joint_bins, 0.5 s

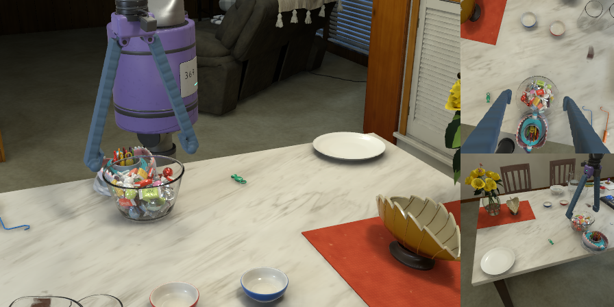R joints 64 46 89 0 44 -22, 371 -699 140, 0 -1 -100, -67 -74 0, 190. Torso joints 205. Camera 1014 -1722 645, -36 85 -39, 92 39 -1

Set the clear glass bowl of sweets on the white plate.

128 136 129 128 119 128 255 128
